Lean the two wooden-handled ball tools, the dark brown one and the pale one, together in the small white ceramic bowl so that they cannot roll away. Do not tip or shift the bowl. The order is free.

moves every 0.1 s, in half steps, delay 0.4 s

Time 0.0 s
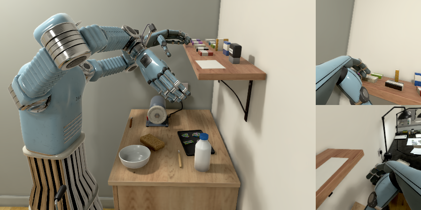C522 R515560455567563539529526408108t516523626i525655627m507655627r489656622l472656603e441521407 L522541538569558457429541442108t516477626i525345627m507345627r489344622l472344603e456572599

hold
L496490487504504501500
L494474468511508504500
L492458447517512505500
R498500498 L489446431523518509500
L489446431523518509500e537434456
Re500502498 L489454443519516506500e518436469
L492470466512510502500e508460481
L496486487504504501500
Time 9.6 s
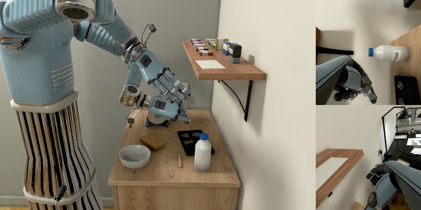C522 R515560455567563539529526408108t516523626i525655627m507655627r489656622l472656603e449492412 L522611486539570560412508548008t517434627i516389627m506430581r491437571l480439563e469551546

L498564471508504502500
L496568471510504502500e480530447
L496566471510504502500e476528444
L497558473508504502500e475526452
L496546479504504501500e479520463
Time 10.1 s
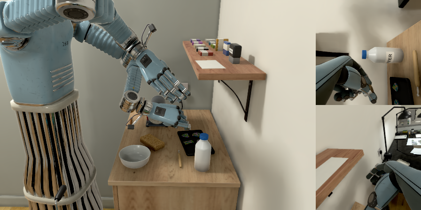C522 R515560455567563539529526408108t516523626i525655627m507655627r489656622l472656603e449492412 L522618483539568562413506549008t517434627i516389627m506430581r491437571l480439563e467555541

L498526489502502500500e487510481
L498508498
hold
hold
L500514502500500502500
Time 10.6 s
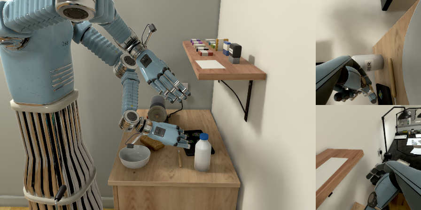C522 R515560455567563539529526408108t516523626i525655627m507655627r489656622l472656603e449491412 L521635475540563566414500551008t517434627i516389627m506430581r491437571l480439563e461563527

L500530502499500504500
L498536500499500504500
L498534500499500504500
L498528500
L498522500t500497501i500505500
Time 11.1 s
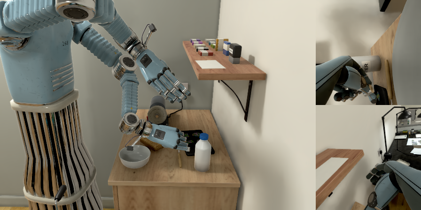C522 R515560455567563539529526408108t516523626i525655627m507655627r489656622l472656603e449491412 L521637475540563567414500552008t517434627i516389627m506430581r491437571l480439563e460564526

L500520500t500496501
L500518500t500496501i500505500
L498510500t500495499i500505500
Li500505500
Lt499497499
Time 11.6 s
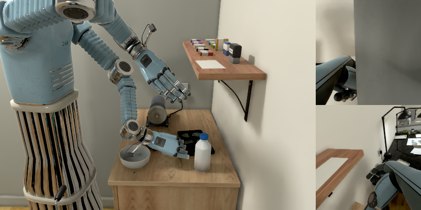C522 R515560455567563539529526408108t516523626i525655627m507655627r489656622l472656603e449491412 L521646475538564567414497551007t517434627i516390627m506430581r491437571l480439563e455567522

Lt498497499i501505500
Li501505500
Lt498500501
Lt498502501i500502500
L498504502t499499500i501506499m501500497r500500498l501500498
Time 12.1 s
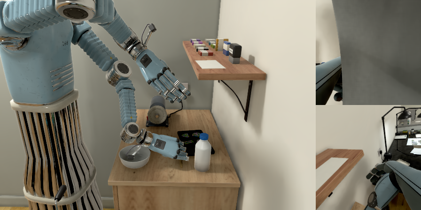C522 R515560455567563539529526408108t516523626i525655627m507655627r489656622l472656603e449491412 L521648475538564566414498551000t518428627i516393627m507431582r491437571l480439563e454569521

Lt499496499i502514498m501501496r500501496l501500496
Lt499492496i502515497m501501496
Lm501501496r499500496l501500496
Lt499492496i501508498r499500496l501500497
Lt499492497i501509498m501501496l501500497
